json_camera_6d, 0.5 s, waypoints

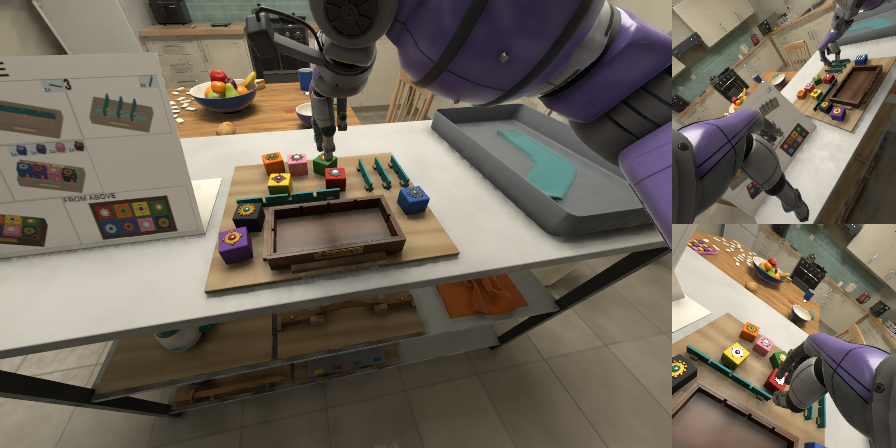R -16 -129 381, 0 69 72, -17 -71 68, 17, tips 15 31 124, 24 63 125, 6 63 125, -10 41 66. L -398 -26 105, 1 69 72, -26 70 -67, 96, tips 15 12 123, 21 -106 124, 4 -106 125, -13 -107 122. Base. Head -10 46. Camera 332, 0 -69 -72
{"right": {"position": [-0.016, -0.129, 0.381], "rotation": [-0.985, 0.125, -0.120, -0.173, -0.709, 0.684], "gripper": 0.017, "thumb": [0.015, 0.031, 0.124], "index": [0.024, 0.063, 0.125], "middle": [0.006, 0.063, 0.125], "ring": [-0.010, 0.041, 0.066]}, "left": {"position": [-0.398, -0.026, 0.105], "rotation": [0.966, 0.183, -0.184, -0.259, 0.697, -0.669], "gripper": 0.096, "thumb": [0.015, 0.012, 0.123], "index": [0.021, -0.106, 0.124], "middle": [0.004, -0.106, 0.125], "ring": [-0.013, -0.107, 0.122]}, "base": [0.000, 0.000, 0.000], "head": [-0.169, 0.806]}

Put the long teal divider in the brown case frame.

{"right": {"position": [-0.072, -0.090, 0.445], "rotation": [-0.985, 0.126, -0.121, -0.174, -0.710, 0.683], "gripper": 0.017, "thumb": [0.015, 0.031, 0.124], "index": [0.024, 0.063, 0.125], "middle": [0.006, 0.063, 0.125], "ring": [-0.010, 0.041, 0.066]}, "left": {"position": [-0.398, -0.026, 0.105], "rotation": [0.966, 0.183, -0.184, -0.259, 0.697, -0.668], "gripper": 0.096, "thumb": [0.015, 0.012, 0.123], "index": [0.021, -0.106, 0.124], "middle": [0.004, -0.106, 0.125], "ring": [-0.013, -0.107, 0.122]}, "base": [0.000, 0.000, 0.000], "head": [-0.169, 0.806]}
